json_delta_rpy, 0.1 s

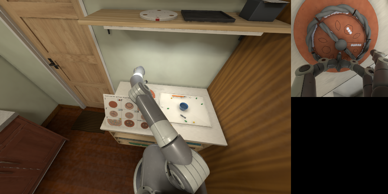R 679 283 900, -19 -3 -98, -67 -72 15, 7, tips 0 -18 158, 30 100 174, 0 12 160, -30 100 174. Base. Camera 16 165 1702, 63 6 -77, 10 -100 0

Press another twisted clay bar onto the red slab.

{"arm": {"position": {"x": -0.8, "y": -0.8, "z": -2.9}, "grip": 0.00}}
